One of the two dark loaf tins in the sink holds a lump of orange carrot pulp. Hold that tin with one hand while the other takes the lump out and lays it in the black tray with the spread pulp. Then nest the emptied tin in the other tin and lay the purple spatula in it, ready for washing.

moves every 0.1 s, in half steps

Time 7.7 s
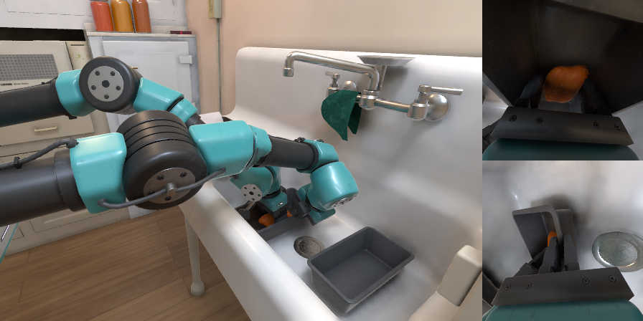C526 R548613396490581557543556429009 L528621398522597510448503586062

hold
hold
hold
L498506499498500499490
L498506499498500499490
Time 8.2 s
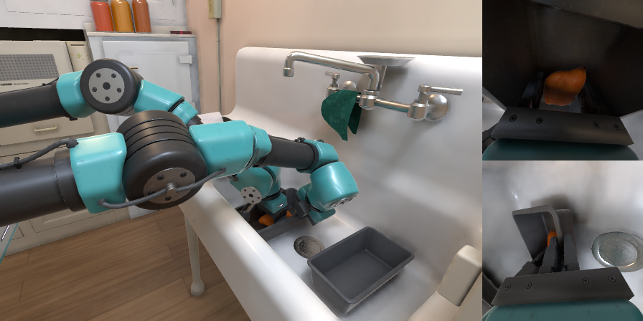C526 R548613396490581557543556429009 L528622399522597510448503585055

L501504498498500499490
L501504498500500500490
L500504497500502500490
L500504497498502499490
hold
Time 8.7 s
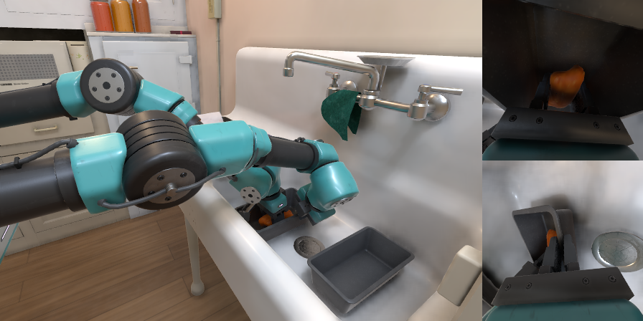C526 R548613396490581557543556429009 L528622398522597510449503586037

hold
L500504497499500502500
L500504500499500502497
hold
hold
L500504497
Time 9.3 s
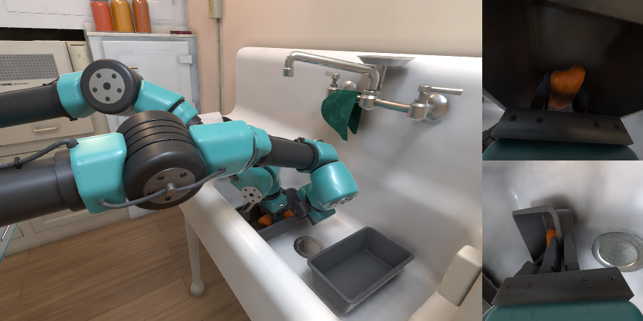C526 R548613396490581557543556429009 L528622399522597509449503586035

L500498497
L500486500500500497500
L500466500
L499442502499500494500
L498420503500500490500
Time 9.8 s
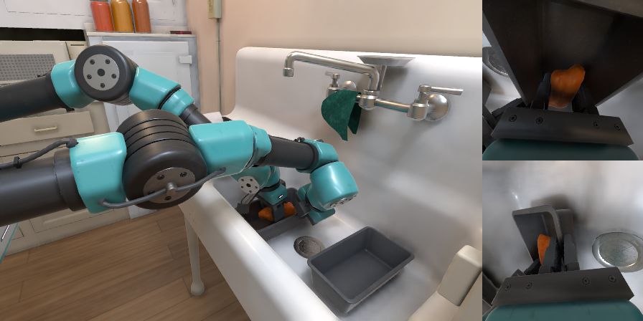C526 R548613396490581558543556429009 L527613399525596509449505586035

L493408505501498486500
L495410503503498487500
L493434502502500491500
L496460499502500494500
hold
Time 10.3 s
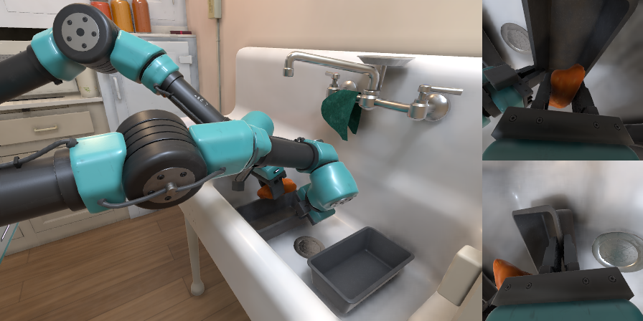C526 R548613396490581558543556429009 L526595399534593511449508585035

L500496500
hold
hold
L498484499501500498500
L497464500502500497500
